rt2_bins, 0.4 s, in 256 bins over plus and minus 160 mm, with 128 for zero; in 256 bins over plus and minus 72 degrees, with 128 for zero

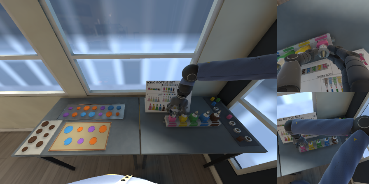R 619 -161 921, -1 -1 -100, 15 99 -1, 24, tips 0 -24 176, 15 23 177, -15 22 178. Base. Camera 139 13 1526, 73 17 -66, 23 -97 0

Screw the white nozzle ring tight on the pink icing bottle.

0 127 128 128 128 127 56 240 128 128 128 128 128 128 128 128 128 128 128 128
